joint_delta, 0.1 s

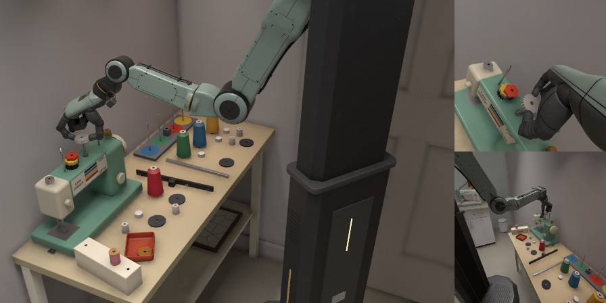R joints -45 19 86 11 -67 -17, 488 487 277, 2 5 -100, 48 88 5, 23, tips 22 28 128, 22 86 131, 8 54 77, -14 51 68. Torso joints 841. Base. Camera -918 764 1102, 74 -41 -54, -48 -88 0

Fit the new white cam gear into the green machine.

R501500495501505498485t500505499i501495499m500499500r500500500 B500500500
